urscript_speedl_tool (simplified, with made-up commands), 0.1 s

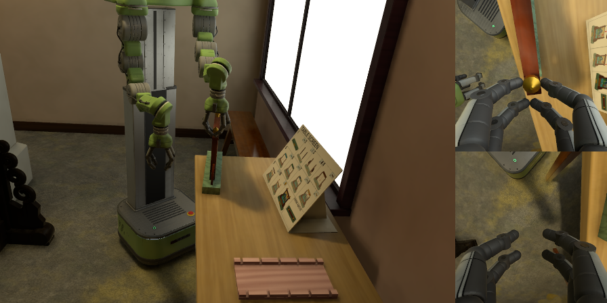R -221 741 1371, 0 100 0, 100 0 -5, 35, tips 18 -25 146, 18 25 147, -18 25 146, -18 -25 146. L -4 572 1377, 0 100 3, 98 0 -18, 25, tips 18 21 147, 18 -20 146, -18 -9 147, -18 6 147. Base. Camera 842, 4 43 90, 100 -8 0

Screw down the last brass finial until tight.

right: speedl(in_tool([0.000, 0.000, 0.000, 0.00, 0.00, 0.00]), a=5)
right: rq_move(186)
right: set_thumb([0.000, 0.000, 0.000])
right: set_index([0.000, 0.000, 0.000])
right: set_middle([0.000, 0.000, 0.000])
right: set_ring([0.000, 0.000, 0.000])
left: speedl(in_tool([0.000, 0.000, 0.000, 0.00, 0.00, 0.00]), a=5)
left: rq_move(240)
left: set_thumb([0.000, -0.110, -0.043])
left: set_index([0.000, 0.136, -0.058])
left: set_middle([0.000, 0.103, -0.070])
left: set_ring([0.000, -0.132, -0.080])
set_base([0.000, 0.000, 0.00])
